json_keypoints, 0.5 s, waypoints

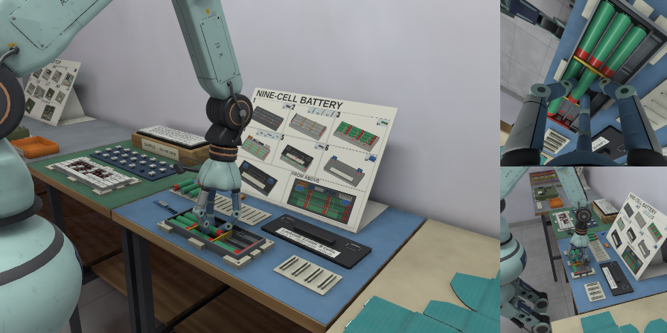R 337 -89 28, -20 0 -98, 98 5 -20, 21, tips 0 -19 147, 14 11 146, -15 11 146. Base. Camera -168 -658 442, 69 63 -34, 68 -73 2
{"arm": {"points": [361.2, -88.9, 145.5, 316.7, -90.5, 32.2, 356.8, -88.3, 23.8], "thumb": [0.0, -19.0, 147.1], "index": [14.1, 11.2, 146.0], "middle": [-14.8, 11.1, 146.3]}, "base": [0.0, 0.0, 0.000]}

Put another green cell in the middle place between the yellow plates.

{"arm": {"points": [360.6, -89.0, 144.8, 312.0, -90.8, 32.3, 360.3, -88.2, 22.3], "thumb": [0.0, -23.0, 147.1], "index": [18.3, 12.5, 146.1], "middle": [-18.9, 13.5, 146.3]}}
